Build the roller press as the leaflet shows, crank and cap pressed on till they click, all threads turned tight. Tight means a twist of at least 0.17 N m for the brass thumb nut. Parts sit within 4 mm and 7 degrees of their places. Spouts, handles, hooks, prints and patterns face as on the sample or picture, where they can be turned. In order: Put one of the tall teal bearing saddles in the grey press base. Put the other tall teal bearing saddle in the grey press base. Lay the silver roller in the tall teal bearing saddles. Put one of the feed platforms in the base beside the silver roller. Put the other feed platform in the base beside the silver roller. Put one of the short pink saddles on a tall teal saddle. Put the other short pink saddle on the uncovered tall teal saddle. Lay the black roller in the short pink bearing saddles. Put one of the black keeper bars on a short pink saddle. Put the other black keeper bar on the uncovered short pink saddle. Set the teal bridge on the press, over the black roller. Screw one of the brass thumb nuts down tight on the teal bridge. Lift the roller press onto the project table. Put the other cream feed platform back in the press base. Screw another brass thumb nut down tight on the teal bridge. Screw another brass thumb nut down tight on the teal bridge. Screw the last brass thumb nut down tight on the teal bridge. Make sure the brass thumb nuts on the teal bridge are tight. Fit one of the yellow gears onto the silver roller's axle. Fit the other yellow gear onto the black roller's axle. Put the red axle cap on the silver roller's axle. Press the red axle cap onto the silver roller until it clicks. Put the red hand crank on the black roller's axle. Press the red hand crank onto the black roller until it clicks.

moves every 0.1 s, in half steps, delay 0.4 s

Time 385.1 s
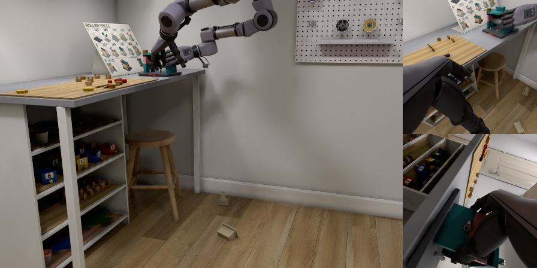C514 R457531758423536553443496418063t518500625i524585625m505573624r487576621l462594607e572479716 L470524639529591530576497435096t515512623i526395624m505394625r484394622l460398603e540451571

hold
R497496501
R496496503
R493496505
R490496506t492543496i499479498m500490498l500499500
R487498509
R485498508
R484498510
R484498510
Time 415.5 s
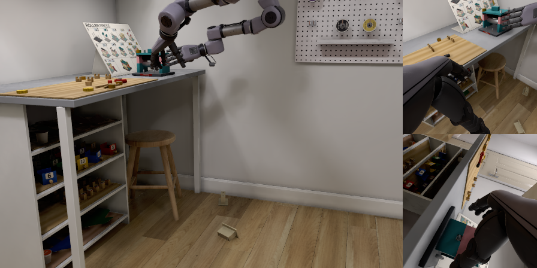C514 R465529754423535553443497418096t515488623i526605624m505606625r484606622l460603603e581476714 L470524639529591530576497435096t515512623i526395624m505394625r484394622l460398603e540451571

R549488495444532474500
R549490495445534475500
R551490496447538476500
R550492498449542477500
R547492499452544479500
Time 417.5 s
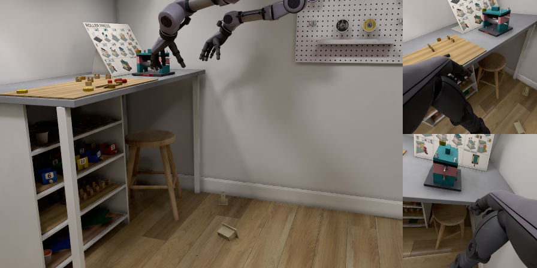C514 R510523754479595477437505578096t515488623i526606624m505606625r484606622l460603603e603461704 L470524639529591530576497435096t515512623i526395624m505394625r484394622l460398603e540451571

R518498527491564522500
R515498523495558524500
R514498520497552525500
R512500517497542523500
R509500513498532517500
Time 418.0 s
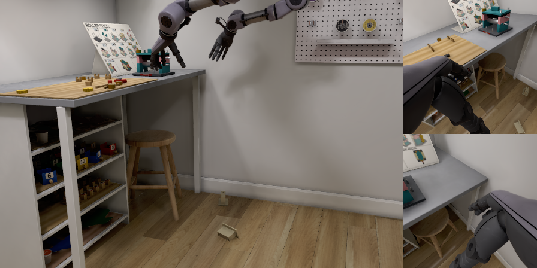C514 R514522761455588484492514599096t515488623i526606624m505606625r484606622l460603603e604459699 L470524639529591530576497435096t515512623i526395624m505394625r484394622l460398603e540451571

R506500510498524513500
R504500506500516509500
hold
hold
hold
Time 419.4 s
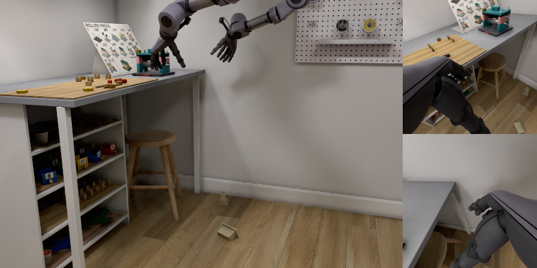C514 R518521768433574510536521591096t515488623i526606624m505606625r484606622l460603603e604458696 L470524639529591530576497435096t515512623i526395624m505394625r484394622l460398603e540451571

Rr500496475l502489465
Rl500501487
Rl500501496
Rl500501497
hold
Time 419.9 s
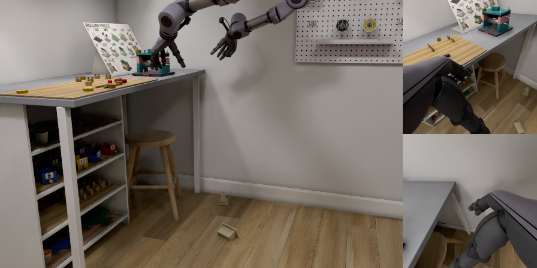C514 R518521768433574510536521591096t515487623i526606624m505606625r489540570l473536568e604458696 L470524639529591530576497435096t515512623i526395624m505394625r484394622l460398603e540451571

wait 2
Lr501516501l501505502
Lr504544492l506528506
Lr505561465l512556490
Lr503545448l511556461
Ll505530454
Ll501506472
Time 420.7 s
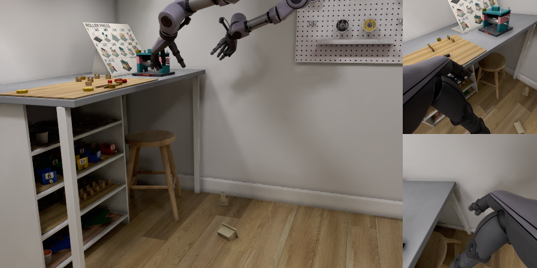C514 R518521768433574510536521591096t515488623i526606624m505606625r489540566l473537560e604458696 L470524639529591530576497435096t515512623i526395624m505394625r485405623l461402605e540451571

Lr500501494l500499489
Lr500500496l500500495
Ll500500497
hold
B500499501
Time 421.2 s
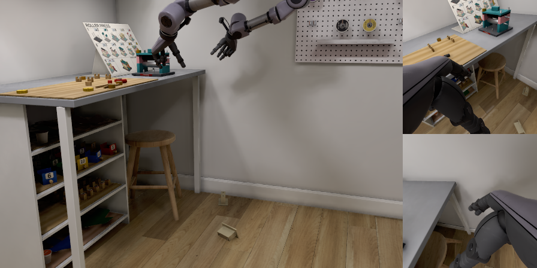C514 R518521768433574510536521591096t515488623i526606624m505606625r489540566l473537560e604458696 L470524639529591530576497435096t515512623i526395624m505394625r489460570l473462563e540451571

B497494509
B492485524
B486474541
B482464555
B480457563
B479455567
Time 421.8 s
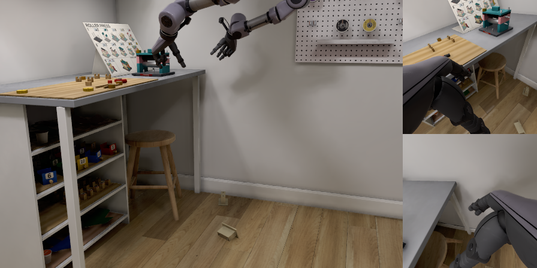C514 R517521768433574509536521591096t515488623i526606624m505606625r489540566l473537560e604458697 L471523639529591530576497435096t515512623i526395624m505394625r489460567l473462560e541451571

R499498502499500502500 B479455567
B480459563
B483466552
B488476537
B494487519
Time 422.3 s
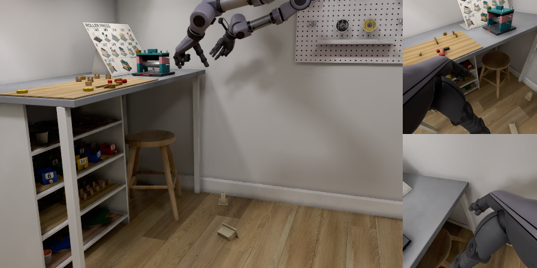C514 R513521777433574496517521596096t515488623i526606624m505606625r489540566l473537560e613458724 L494524641522591536588497452096t515512623i526395624m505394625r489460567l473462560e576451588

hold
hold
hold
hold
hold
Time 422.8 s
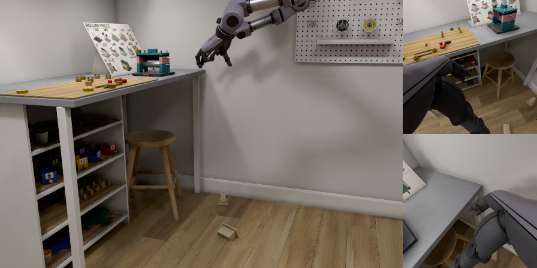C514 R509520785434573484500522598096t515488623i526606624m505606625r489540566l473537560e616458749 L513524647516591539595497468096t515512623i526395624m505394625r489460567l473462560e602451609

hold
hold
hold
hold
hold
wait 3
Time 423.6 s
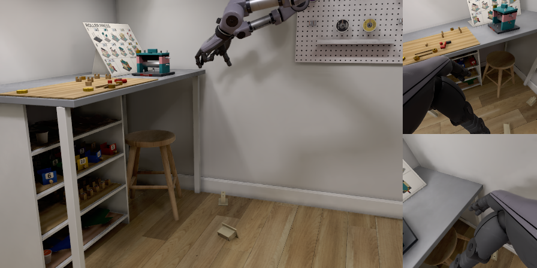C514 R508521784434573484500522598096t515488623i526606624m505606625r489540566l473537560e616458749 L512524646516591539594497467096t515512623i526395624m505394625r489460567l473462560e602451609

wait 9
R500502500 L500502500
R500506500e500506500 L500506500e500506500
R500514500e500514500 L500514500e500514500
R500522500e500524500 L500522500e500524500
R500528500e500530500 L500530500e500530500
R500536500e500536500 L500536500e500536500
R500544500e500542500 L500542500e499542502
R500550500e498544499 L500550500e499546502
R500550500e497544501 L500550500e498546504
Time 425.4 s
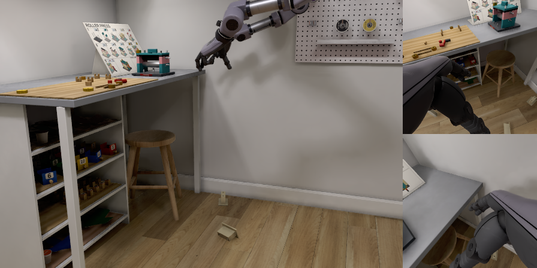C514 R508524784434573484500522598096t515488623i526606624m505606625r489540566l473537560e616460749 L512528646516591539594497467096t515512623i526395624m505394625r489460567l473462560e602454609

R500546500e498542499 L500546500e499544502
R500542500e500542500 L500542500e500542500
R500540500e500542500 L500540500e500542500
R500542500e500542500 L500542500e500542500
R500540500e500540500 L500540500e500540500
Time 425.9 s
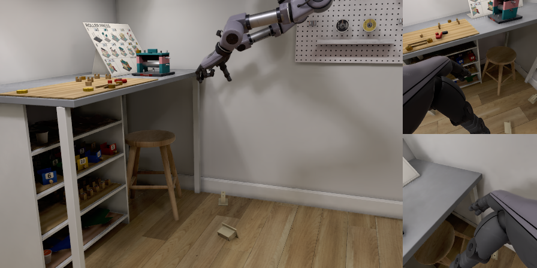C514 R508537784434573484500522598096t515488623i526606624m505606625r489540566l473537560e615471749 L512540647516591539594497467096t515512623i526395624m505394625r489460567l473462560e602465609

R500536500e500538500 L500536500e501538498
R500540500e500540500 L500540500e500540500
R500542500e500540500 L500540500e500542500
R500538500e500540500 L498538499e500540500
R500538500e502540501 L500540500e501540498
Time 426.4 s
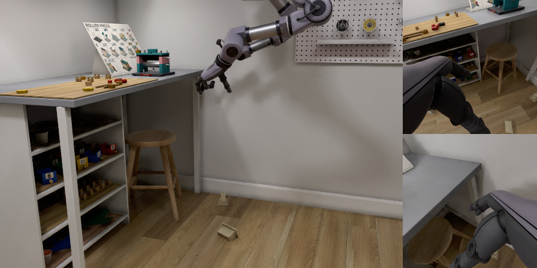C514 R508548784434573484500522598096t515488623i526606624m505606625r489540566l473537560e615483749 L512551647516591539594497467096t515512623i526395624m505394625r489460567l473462560e602476609

R500542500e500542500 L500542500e500542500
R500544500e500542500 L500542500e500542500
R500540500e500542500 L500540500e500542500
R500542500e500542500 L500542500e500542500
R500542500e500542500 L500542500e500542500
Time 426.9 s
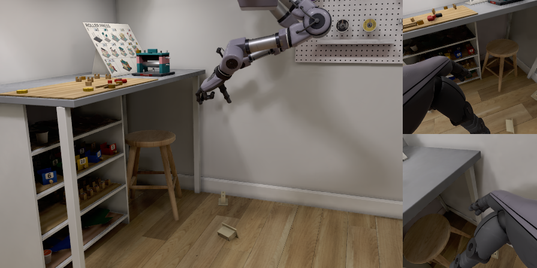C514 R508559784434573484500522598096t515488623i526606624m505606625r489540566l473537560e615493749 L512562646516591539594497467096t515512623i526395624m505394625r489460567l473462560e602487609

R500538500e500540500 L500540500e500540500
R500540500e500540500 L500542500e500542500
R500544500e500542500 L500542500e500542500
R500542500e500542500 L500540500e500542500
R500538500e502540501 L500538500e501540498
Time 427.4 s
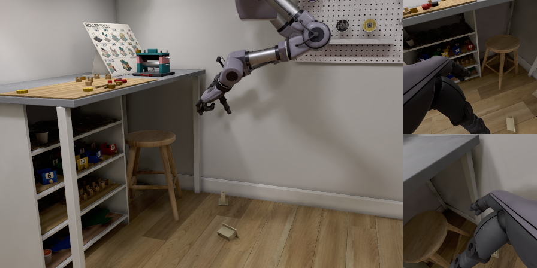C514 R508570784434573484500522598096t515488623i526606624m505606625r489540566l473537560e615505749 L512573647516591539594497467096t515512623i526395624m505394625r489460567l473462560e602498609

R500542500e500542500 L500542500e500542500
R500546500e500544500 L500546500e500544500
R500544500e500542500 L500544500e500544500
R500540500e502542501 L500540500e500542500
R500540500e500542500 L500540500e500542500
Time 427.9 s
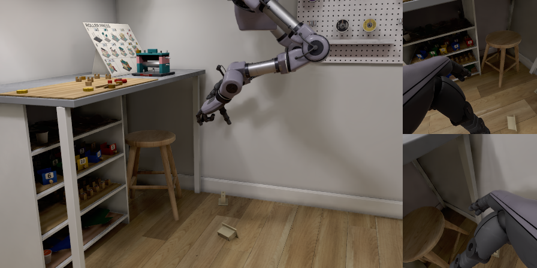C514 R508581784434573484500522598096t515488623i526606624m505606625r489540566l473537560e615516749 L512584646516591539594497467096t515512623i526395624m505394625r489460567l473462560e602509609

R500542500e500542500 L500542500e500542500
R500540500e500540500 L500540500e500540500
R500534500e502538501 L500534500e501538498
R500528500e504536500 L500528500e503534495
R500520500e502526501 L500520500e502526496
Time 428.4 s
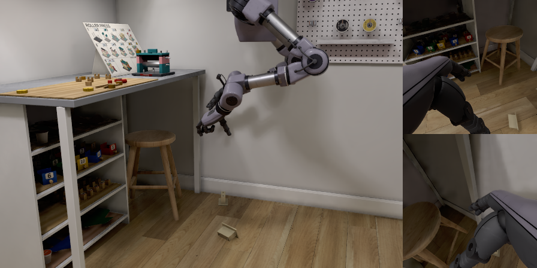C514 R508593784434573484500522598096t515488623i526606624m505606625r489540566l473537560e615527749 L512596646516591539594497467096t515512623i526395624m505394625r489460567l473462560e602521609

R500512500e502514501 L500512500e501514498
hold
hold
L500502500
R500502500
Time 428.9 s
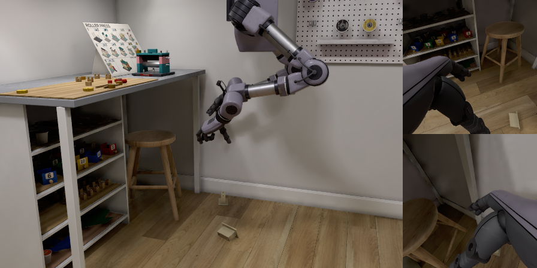C514 R508600784434573484500522598096t515488623i526606624m505606625r489540566l473537560e616537749 L512603646516591539594497467096t515512623i526395624m505394625r489460567l473462560e602530609

L500502500
R500502500
R500504500 L500504500
R500512500e500512500 L500512500e500510500
R500520500e500520500 L500520500e500520500
R500526500e500528500 L500526500e501528498
R500534500e500534500 L500534500e501534498
R500542500e500540500 L500542500e500542500
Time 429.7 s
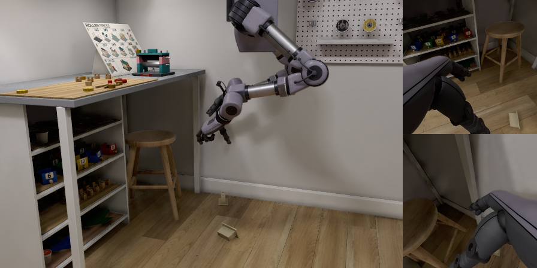C514 R508601784434573484500522598096t515488623i526606624m505606625r489540566l473537560e616538749 L512604646516591539594497467096t515512623i526395624m505394625r489460567l473462560e602531609

R500546500e498542499 L500548500e499544502
R500550500e498544499 L500550500e498544504
R500550500e498544499 L500550500e498546504
R500542500e500542500 L500542500e500542500
R500540500e500540500 L500540500e500540500
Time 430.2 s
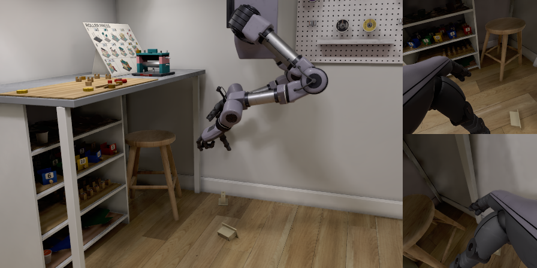C514 R508609784434573484500522598096t515488623i526606624m505606625r489540566l473537560e615546749 L512612646516591539594497467096t515512623i526395624m505394625r489460567l473462560e602539609

R500542500e500542500 L500542500e500542500
R500542500e500542500 L500540500e500542500
R500540500e500542500 L500540500e501542498
R500540500e500542500 L500540500e500542500
R500544500e500542500 L500544500e500542500
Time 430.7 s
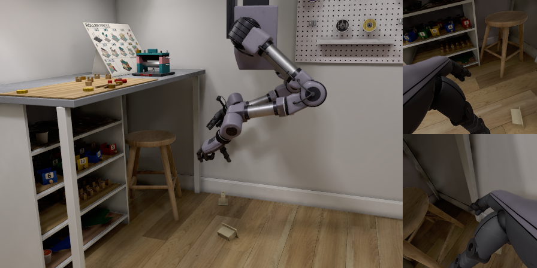C514 R508621784434573484500522598096t515488623i526606624m505606625r489540566l473537560e615557749 L512625646516591539594497467096t515512623i526395624m505394625r489460567l473462560e602551609

R500544500e500542500 L500544500e500542500
R500540500e500540500 L500540500e500540500
R500538500e500540500 L500538500e500540500
R500542500e500540500 L500542500e500542500
R500542500e500540500 L500542500e500542500
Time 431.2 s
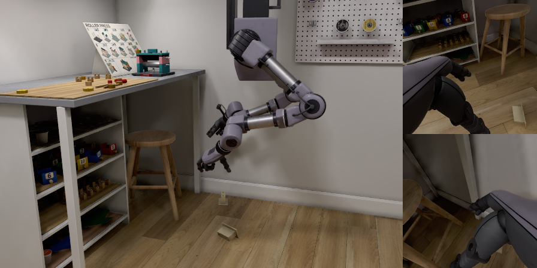C514 R508633784434573484500522598096t515488623i526606624m505606625r489540566l473537560e615569749 L512636646516591539594497467096t515512623i526395624m505394625r489460567l473462560e602562609

R500540500e500540500 L500538500e500540500
R500538500e502540501 L500536500e501540498
R500542500e500542500 L500542500e500542500
R500544500e500542500 L500544500e500544500
R500544500e500542500 L500544500e500544500
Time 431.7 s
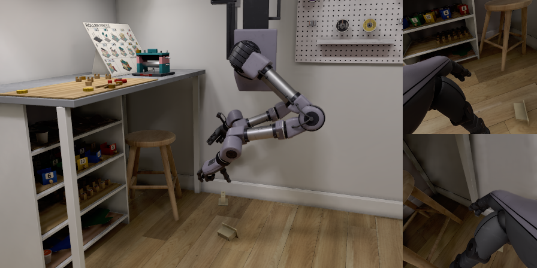C514 R508644784434573484500522598096t515488623i526606624m505606625r489540566l473537560e615580749 L512647646516591539594497467096t515512623i526395624m505394625r489460567l473462560e602573609

R500542500e500542500 L500542500e500542500
R500540500e500540500 L500542500e500542500
R500538500e500540500 L500540500e500540500
R500542500e500540500 L500540500e500542500
R500542500e500542500 L500540500e500542500
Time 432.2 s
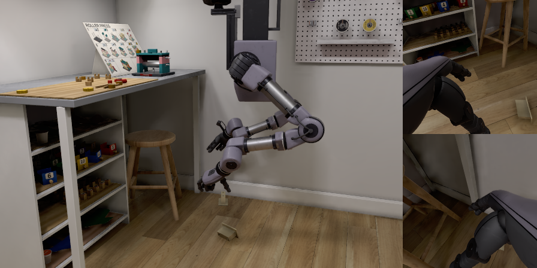C514 R508655784434573484500522598096t515488623i526606624m505606625r489540566l473537560e615591749 L512658647516591539594497467096t515512623i526395624m505394625r489460567l473462560e602585609

R500542500e500542500 L500542500e500542500
R500540500e502540501 L500540500e500542500
R500540500e500542500 L500540500e500542500
R500538500e502540501 L500538500e501540498
R500532500e503538499 L500534500e502538496
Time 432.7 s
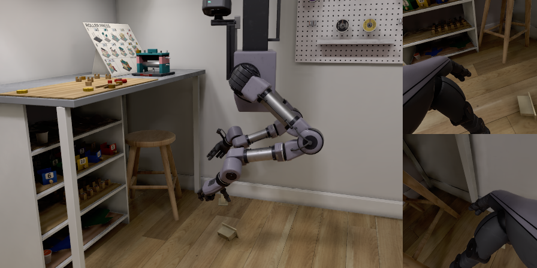C514 R508666784434573484500522598096t515488623i526606624m505606625r489540566l473537560e615602749 L512669647516591539594497467096t515512623i526395624m505394625r489460567l473462560e602596609

R500524500e504532500 L500524500e503530495
R500516500e502520501 L500516500e502520496
hold
hold
R500502500 L500502500
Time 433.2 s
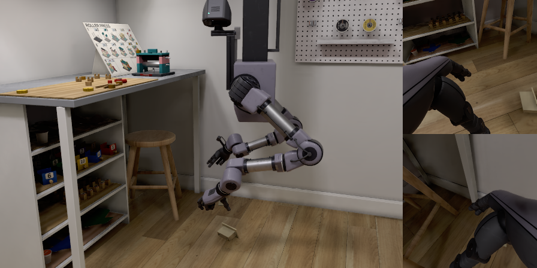C514 R508676784434573484500522598096t515488623i526606624m505606625r489540566l473537560e615613749 L512680647516591539594497467096t515512623i526395624m505394625r489460567l473462560e602606609

hold
hold
hold
hold
hold
hold
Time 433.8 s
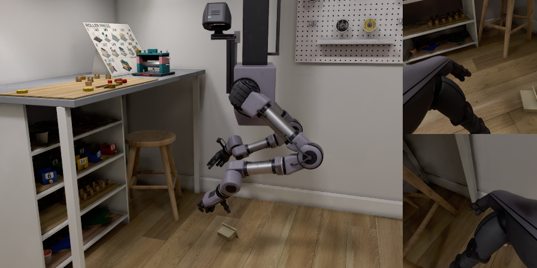C514 R508678784434573484500522598096t515488623i526606624m505606625r489540566l473537560e616616749 L512681646516591539594497467096t515512623i526395624m505394625r489460567l473462560e602609609

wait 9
R513512511503500495500
R529524523505500489500
R547538536508500484500
R558548546512500481500
R562554551512502479500
R560554550511502477500
R559554547511500477500
R559554547513500478500
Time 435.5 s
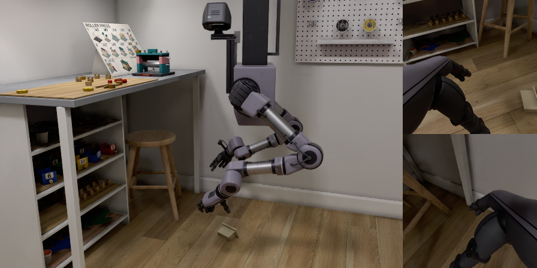C514 R514683788439578486502518598096t515488623i526606624m505606625r489540566l473537560e617613755 L512681646516591539594497467096t515512623i526395624m505394625r489460567l473462560e602609609

R556556545513502478500
R545556540510502480500
R525562530507500486500
R506564519504500493500
R490558506
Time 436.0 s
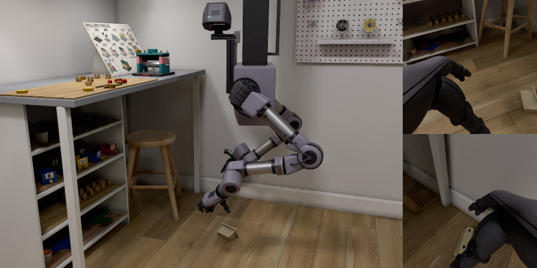C514 R531699802456590497505506600096t515488623i526606624m505606625r489540566l473537560e618610766 L512681646516591539594497467096t515512623i526395624m505394625r489460567l473462560e602609609

R486548502
R487536500
R493522501
R497510501
hold
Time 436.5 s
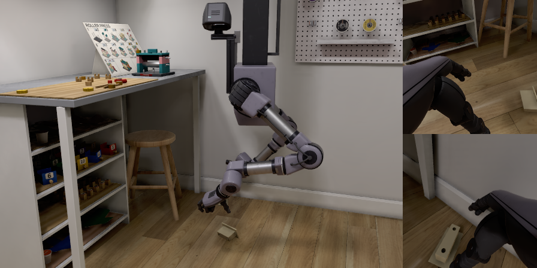C514 R537715810466594502506500600096t515488623i526606624m505606625r489540566l473537560e611617766 L512682647516591539594497467096t515512623i526395624m505394625r489460567l473462560e602609609

hold
hold
hold
hold
hold
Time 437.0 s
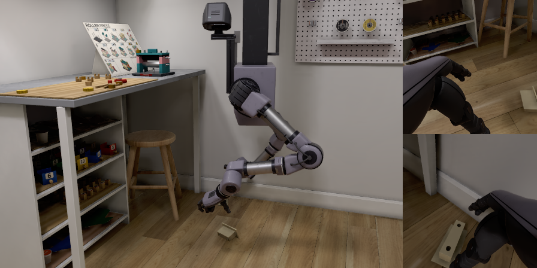C514 R535720810466594502506500600096t515488623i526606624m505606625r489540566l473537560e607621765 L512682647516591539594497467096t515512623i526395624m505394625r489460567l473462560e602609609

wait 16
R497512501
R493522501
R487534500
R486540502
R486540502
R488534501
R490530502
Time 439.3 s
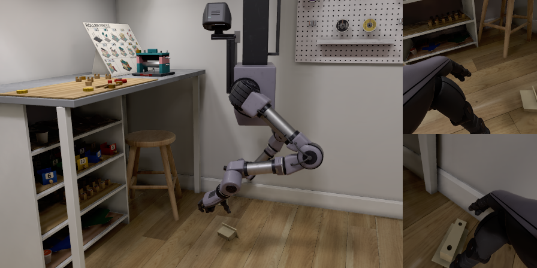C514 R534723810466594502506500600096t515488623i526606624m505606625r489540566l473537560e605623765 L512682647516591539594497467096t515512623i526395624m505394625r489460567l473462560e602609609

R491526500
R494522499
R494516499t500508502i500498501m500498500
R496512500t500511502i500495501m500495500
R497508501
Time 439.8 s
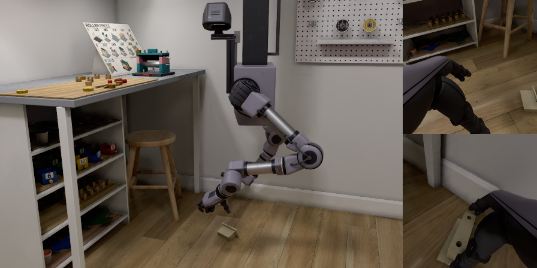C514 R530733810466594502506500600096t515488623i526606624m505606625r489540566l473537560e596629764 L512682646516591539594497467096t515512623i526395624m505394625r489460567l473462560e602609609

Rt500506500i499495500m500495500
R501500503t500499500i500495500m500495500
Ri500495500m500495500
Ri500495500m500495500
Ri500495500m500495500
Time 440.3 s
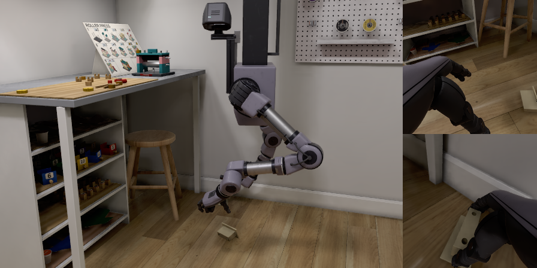C514 R529736810466594502506500600088t515498625i525600625m505602625r489540566l473537560e592631764 L512682646516591539594497467096t515512623i526395624m505394625r489460567l473462560e602609609

Ri500501500m500495500
Rm500495500
Rt500505501i500496500m500499500
Rt500515502i499491501m500494500r500500497l500500498
Rt500524501i499487500m500490499
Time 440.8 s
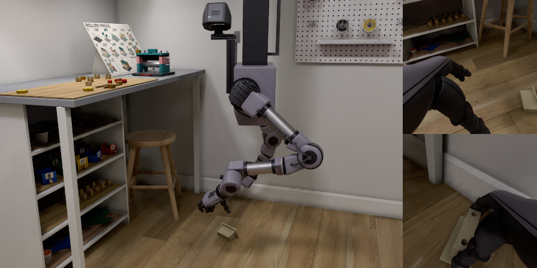C514 R529736811466594502506500600084t515495624i525594625m505594625r489540566l473537560e592631764 L512682647516591539594497467096t515512623i526395624m505394625r489460567l473462560e602609609

R500498500t501525501i499487501m500488499r500500497l500500497
R503492499t501522501m500487499r500500497
R503482499i499486501r500500497l500500498
R504468500t502521501r500500497l500500498
R504458500r500500497l500500498
R505456498
